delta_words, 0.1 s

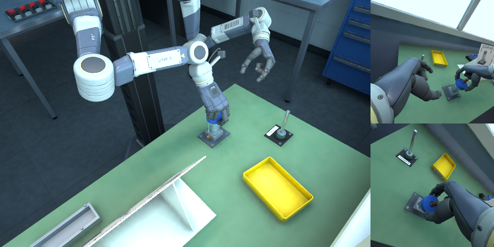R 57 638 627, -12 98 13, 65 17 -74, 47, tips 16 16 124, 23 78 125, 6 78 125, -10 40 63, -21 39 57. L 199 566 753, -61 57 -54, -66 0 75, 38, tips 15 -10 125, 15 -83 125, 6 -43 74, -10 -40 66, -21 -40 60. Base. Camera 751, -5 73 68, 100 7 0

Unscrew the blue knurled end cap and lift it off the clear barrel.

R right 0 ccw 26 close 15t502534491i499483497m500482495r500500497l500500498 L right 0 open 1t500500500i500500500m500500501r500500500l500500500 B500500500
